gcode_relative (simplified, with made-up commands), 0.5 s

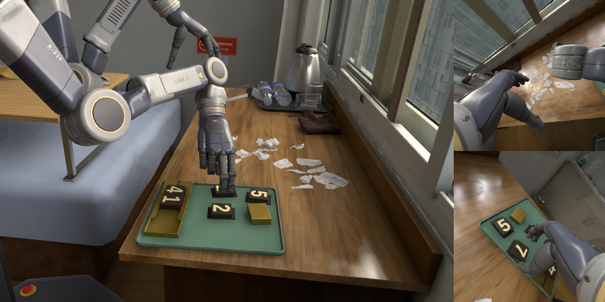R 503 -90 44, 0 0 -100, 5 -100 0, 60, tips 15 9 124, 24 84 126, 6 84 125, -10 40 66, -22 40 59. L 455 138 252, 0 0 -100, -100 0 0, 96, tips 15 12 123, 21 -106 124, 4 -106 125, -13 -107 122, -28 -104 102. Camera 378 -798 439, 17 89 -41, 99 -17 5

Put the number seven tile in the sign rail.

T1 G91 G1 X6.7 Y4.1 Z-0.6 A-0.3 B0.2 C-3.9 S60.2
T2 G91 G1 X-1.6 Y5.4 Z0.2
